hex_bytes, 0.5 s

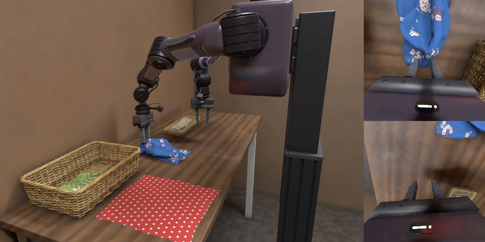R 93 379 1250, 0 100 0, -99 0 12, 37. L -180 422 1138, 3 100 -7, -39 -5 -92, 31. Base. Camera 489, -1 29 96, 100 3 0

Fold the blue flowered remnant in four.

9938C88638058008C5B188F392F5858417825A6B00800800800
